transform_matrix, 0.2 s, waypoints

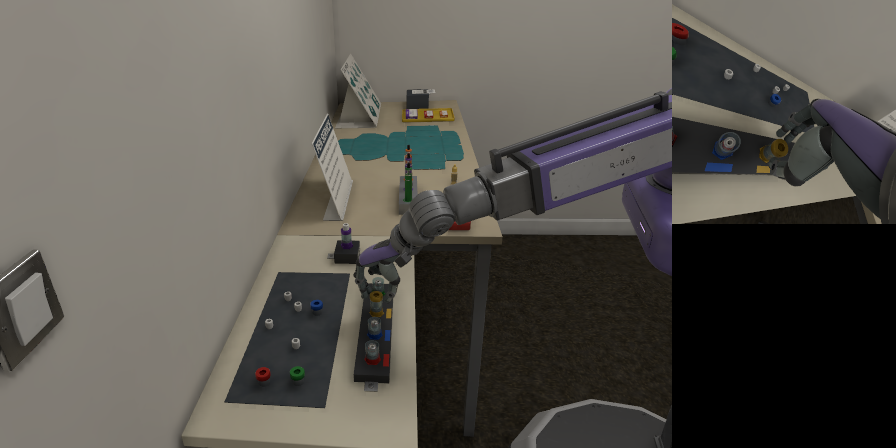R 624 198 66, -1 -1 -100, 96 -27 -1, 32, tips 15 24 122, 24 71 123, 6 71 123, -9 30 76, -18 31 68. Base. Camera 423 1030 671, 28 -84 -46, -96 -29 -6
matrix: 0.268 0.963 -0.011 0.624 0.963 -0.268 -0.012 0.198 -0.014 -0.008 -1.000 0.066; gripper: 0.032; thumb: 0.015 0.024 0.122; index: 0.024 0.071 0.123; middle: 0.006 0.071 0.123; ring: -0.009 0.030 0.076; little: -0.018 0.031 0.068
base: 0.000 0.000 0.000

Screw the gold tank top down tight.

matrix: -0.185 0.983 -0.006 0.625 0.983 0.185 -0.004 0.197 -0.003 -0.006 -1.000 0.067; gripper: 0.031; index: 0.024 0.070 0.123; ring: -0.009 0.031 0.078; little: -0.018 0.032 0.070
